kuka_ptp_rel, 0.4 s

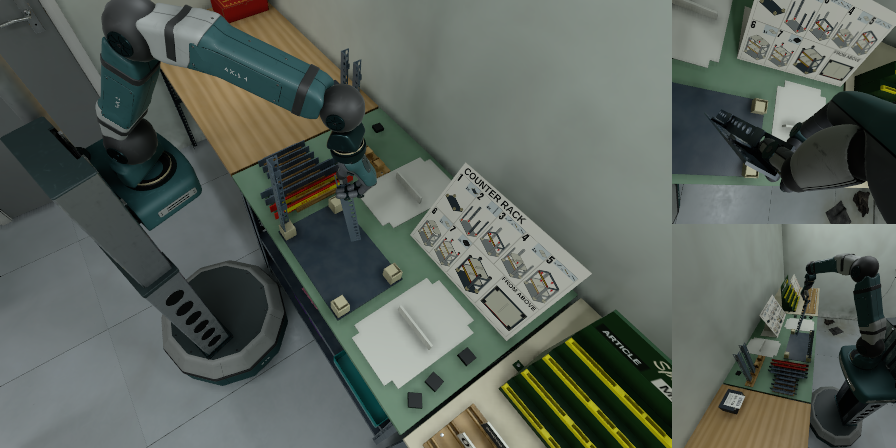R joints 65 23 85 64 -18, 281 -465 1249, -36 32 -87, 58 -65 -48, 0, tips 36 59 115, 20 42 117, 5 42 112. Torso joints 777. Base. Camera -94 -798 1908, 40 37 -84, 68 -73 0

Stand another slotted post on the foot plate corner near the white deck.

PTP_REL {A1 9.64, A2 3.62, A3 -3.84, A4 -1.64, A5 -23.16}
